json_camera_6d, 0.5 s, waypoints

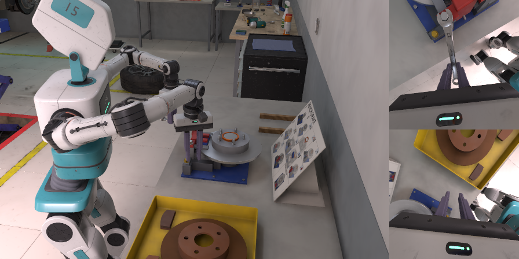R -5 97 1305, 0 88 47, -97 10 -20, 28. L -108 -45 1733, -1 89 45, -54 38 -75, 16. Base. Camera 909, 0 -88 -47
{"right": {"position": [-0.005, 0.097, 1.305], "rotation": [0.224, 0.458, -0.860, -0.974, 0.105, -0.198], "gripper": 0.028}, "left": {"position": [-0.108, -0.045, 1.733], "rotation": [0.843, 0.254, -0.474, -0.538, 0.376, -0.755], "gripper": 0.016}, "base": [0.000, 0.000, 0.000]}

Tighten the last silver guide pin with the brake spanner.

{"right": {"position": [-0.004, 0.097, 1.305], "rotation": [0.224, 0.457, -0.861, -0.975, 0.105, -0.199], "gripper": 0.028}, "left": {"position": [-0.046, -0.071, 1.780], "rotation": [0.427, 0.422, -0.800, -0.904, 0.202, -0.376], "gripper": 0.000}, "base": [0.000, 0.000, 0.000]}
